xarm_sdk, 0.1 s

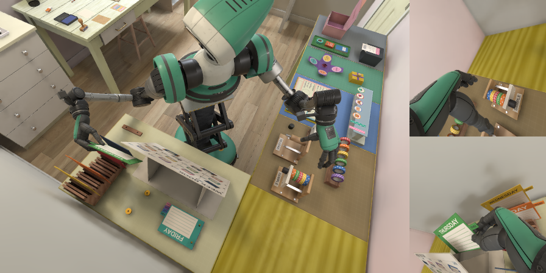R 217 -524 1045, 74 64 -21, 58 -76 -28, 0, tips 16 43 124, 21 55 126, 5 53 125, -12 50 122, -28 51 109. L 540 204 1055, 0 0 -100, -100 0 0, 96, tips 15 12 123, 21 -106 124, 4 -106 125, -13 -107 122, -28 -104 102. Base. Camera 673 -336 1739, -44 23 -87, 39 92 5
right.set_servo_cartesian([217.3, -524.3, 1044.6, -126.1, -69.6, -14.8])
right.set_gripper_position(0)
right.move_thumb(16.0, 42.8, 123.8)
right.move_index(21.3, 54.5, 125.8)
right.move_middle(5.1, 52.7, 124.6)
right.move_ring(-12.0, 50.1, 121.6)
right.move_little(-27.5, 51.1, 108.7)
left.set_servo_cartesian([540.2, 203.6, 1054.5, 180.0, 0.1, -90.0])
left.set_gripper_position(850)
left.move_thumb(15.0, 12.0, 123.1)
left.move_index(21.1, -105.7, 124.2)
left.move_middle(3.9, -106.2, 125.3)
left.move_ring(-12.6, -106.9, 121.5)
left.move_little(-28.2, -104.4, 102.2)
base.move(0.0, 0.0, 0.0)

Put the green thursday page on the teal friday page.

right.set_servo_cartesian([266.5, -497.5, 1041.4, -118.3, -65.1, -20.9])
right.move_thumb(20.0, 80.8, 100.8)
right.move_index(18.9, 29.3, 112.7)
right.move_middle(5.0, 43.4, 119.8)
right.move_ring(-12.0, 45.6, 119.5)
right.move_little(-27.4, 51.0, 108.7)
left.set_servo_cartesian([540.1, 203.4, 1054.9, 180.0, 0.1, -90.0])
base.move(-0.1, 0.0, 0.0)
